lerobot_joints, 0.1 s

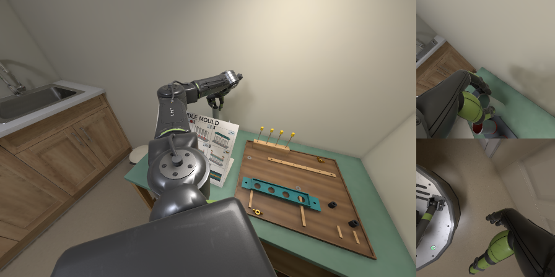R joints 20 28 -108 30 106 -22 22, 123 -332 438, -71 23 -67, 61 -28 -74, 96, tips 15 -12 123, 21 106 124, 4 106 125, -13 107 122, -28 104 102. L joints 90 90 -91 69 52 -89 101, 311 772 1015, 11 6 -99, 48 -88 0, 28, tips 15 -24 124, 24 -63 125, 6 -71 126, -10 -43 56, -22 -42 51. Torso joints 450. Base. Head 73 42. Camera 45 82 1426, 22 71 -67, 96 -29 0
{"right_j1.pos": 19.6, "right_j2.pos": 27.5, "right_j3.pos": -108.4, "right_j4.pos": 29.9, "right_j5.pos": 106.0, "right_j6.pos": -21.9, "right_j7.pos": 21.5, "right_grip.pos": 100, "right_thumb_x.pos": 15.0, "right_thumb_y.pos": -12.1, "right_thumb_z.pos": 123.1, "right_index_x.pos": 21.1, "right_index_y.pos": 105.7, "right_index_z.pos": 124.2, "right_middle_x.pos": 4.0, "right_middle_y.pos": 106.4, "right_middle_z.pos": 125.3, "right_ring_x.pos": -12.5, "right_ring_y.pos": 106.7, "right_ring_z.pos": 121.6, "right_little_x.pos": -28.1, "right_little_y.pos": 104.4, "right_little_z.pos": 102.2, "left_j1.pos": 90.4, "left_j2.pos": 90.1, "left_j3.pos": -90.6, "left_j4.pos": 69.3, "left_j5.pos": 52.3, "left_j6.pos": -88.6, "left_j7.pos": 100.5, "left_grip.pos": 29, "left_thumb_x.pos": 15.3, "left_thumb_y.pos": -23.7, "left_thumb_z.pos": 124.4, "left_index_x.pos": 23.8, "left_index_y.pos": -62.6, "left_index_z.pos": 124.8, "left_middle_x.pos": 5.6, "left_middle_y.pos": -70.6, "left_middle_z.pos": 125.6, "left_ring_x.pos": -9.9, "left_ring_y.pos": -43.0, "left_ring_z.pos": 56.3, "left_little_x.pos": -21.7, "left_little_y.pos": -41.9, "left_little_z.pos": 51.3, "t1.pos": 450.5, "forward.pos": 0.0, "left.pos": 0.0, "turn_left.pos": 0.0, "pan.pos": 72.9, "tilt.pos": 41.8}

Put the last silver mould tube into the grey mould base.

{"right_j1.pos": 19.6, "right_j2.pos": 27.5, "right_j3.pos": -108.4, "right_j4.pos": 29.9, "right_j5.pos": 106.1, "right_j6.pos": -21.9, "right_j7.pos": 21.5, "right_grip.pos": 100, "right_thumb_x.pos": 14.9, "right_thumb_y.pos": -12.0, "right_thumb_z.pos": 123.1, "right_index_x.pos": 21.1, "right_index_y.pos": 105.6, "right_index_z.pos": 124.3, "right_middle_x.pos": 3.9, "right_middle_y.pos": 106.3, "right_middle_z.pos": 125.3, "right_ring_x.pos": -12.6, "right_ring_y.pos": 106.7, "right_ring_z.pos": 121.6, "right_little_x.pos": -28.2, "right_little_y.pos": 104.3, "right_little_z.pos": 102.2, "left_j1.pos": 89.0, "left_j2.pos": 94.1, "left_j3.pos": -90.1, "left_j4.pos": 64.3, "left_j5.pos": 52.8, "left_j6.pos": -82.2, "left_j7.pos": 91.0, "left_grip.pos": 14, "left_thumb_x.pos": 14.7, "left_thumb_y.pos": -38.7, "left_thumb_z.pos": 121.1, "left_index_x.pos": 23.5, "left_index_y.pos": -60.7, "left_index_z.pos": 124.4, "left_middle_x.pos": 5.6, "left_middle_y.pos": -57.6, "left_middle_z.pos": 121.4, "left_ring_x.pos": -10.0, "left_ring_y.pos": -43.3, "left_ring_z.pos": 56.1, "left_little_x.pos": -21.1, "left_little_y.pos": -41.1, "left_little_z.pos": 51.6, "t1.pos": 450.5, "forward.pos": -0.1, "left.pos": 0.0, "turn_left.pos": 0.0, "pan.pos": 72.9, "tilt.pos": 41.8}
